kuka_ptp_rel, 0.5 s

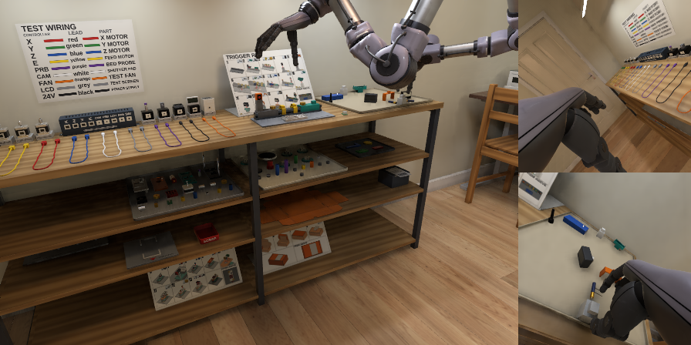R joints -23 32 107 0 -56 54, 361 -469 927, 0 1 -100, 83 -55 0, 29, tips 15 16 124, 23 76 125, 5 44 74, -11 40 66, -27 38 59. L joints 10 16 130 155 106 -143, 472 334 1141, 12 23 -97, -62 -74 -25, 96, tips 15 12 123, 26 -105 124, 5 -106 125, -16 -106 122, -40 -102 103. Torso joints 701. Base. Camera -192 1190 1236, 61 -69 -39, -76 -65 -5

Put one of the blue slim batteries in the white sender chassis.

R: PTP_REL {A1 2.00, A2 -3.13, A3 -5.06, A4 -1.77, A5 3.13, A6 -1.61}
R: GRIP(28.9)
